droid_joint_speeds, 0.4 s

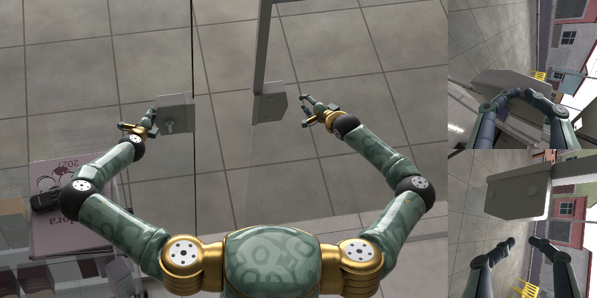R joints 70 41 -84 78 74 -16 2, 570 -102 1119, 72 53 -44, 36 26 90, 14, tips 0 -13 96, 0 12 97. L joints 86 61 -114 89 -11 -13 -75, 534 280 1103, 88 -22 -43, 41 -11 90, 4, tips 0 8 96, 0 -7 96. Torso joints 556. Camera -552 118 2676, 53 -1 -85, 2 -100 2

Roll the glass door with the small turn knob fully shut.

[0.02, -0.10, -0.02, -0.16, 0.20, 0.02, -0.20, 0.95, 0.000, 0.013, 0.001, 0.000, -0.013, 0.000, -0.01, 0.05, 0.02, 0.00, -0.03, 0.04, 0.00, 0.54, 0.000, 0.031, -0.006, 0.000, -0.035, 0.000, 0.000]
